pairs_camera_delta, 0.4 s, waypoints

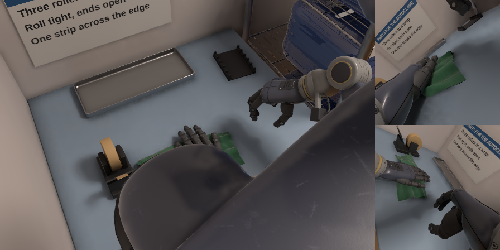R 197 -16 928, -9 58 81, -91 -38 17, 40, tips 15 19 125, 23 74 126, 7 74 125, -10 40 66, -22 39 59. L 48 104 984, -16 24 96, 42 89 -16, 29, tips 56 -104 74, 27 -144 96, 4 -153 102, -17 -145 97, -40 -123 85. Base. Camera 1643, -3 -62 -78

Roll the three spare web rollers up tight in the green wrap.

R: position x=+0 y=+0 z=+0 grip=+1 thumb thumb_x=+0 thumb_y=+0 thumb_z=+0 ring ring_x=+0 ring_y=+0 ring_z=+0 little little_x=+0 little_y=+0 little_z=+0 | L: position x=+1 y=-3 z=+10 rotation rx=+2.8 ry=+2.2 rz=-1.4 grip=+1 thumb thumb_x=+0 thumb_y=+0 thumb_z=+1 index index_x=+0 index_y=+0 index_z=+0 ring ring_x=+0 ring_y=+0 ring_z=+0 little little_x=+0 little_y=+0 little_z=+0 | base forward=+0 left=+0 turn_left=+0.0
